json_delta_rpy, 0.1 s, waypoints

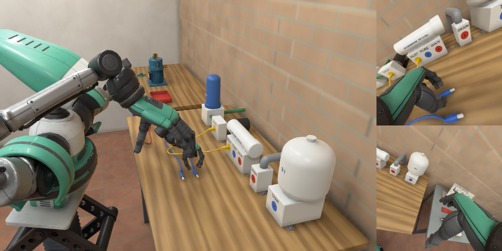R 385 -244 436, 0 0 -100, 100 0 0, 96, tips 15 -12 123, 21 106 124, 4 106 125, -13 107 122, -28 104 102. L 467 258 44, 10 -12 -99, -92 -40 -4, 29, tips 16 -24 124, 23 -69 126, 6 -69 125, -10 -40 66, -21 -39 59. Base. Camera 438 -841 793, 1 89 -45, 100 -1 -1

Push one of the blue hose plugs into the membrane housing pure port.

{"right": {"position": {"x": 0.2, "y": -0.1, "z": -0.1}, "rotation": {"roll": 0.0, "pitch": -0.1, "yaw": 0.0}}, "left": {"position": {"x": 4.8, "y": -2.2, "z": -17.8}, "rotation": {"roll": -0.2, "pitch": -0.2, "yaw": 0.4}, "grip": 0.23, "thumb": {"thumb_x": 0.0, "thumb_y": -6.1, "thumb_z": -1.1}, "index": {"index_x": 0.0, "index_y": 4.3, "index_z": -0.7}, "middle": {"middle_x": 0.0, "middle_y": 3.8, "middle_z": -0.7}, "ring": {"ring_x": -0.5, "ring_y": 0.0, "ring_z": -1.1}, "little": {"little_x": 0.3, "little_y": 0.0, "little_z": 0.0}}, "base": {"forward": 0.2, "left": 0.1, "turn_left": 0.0}}
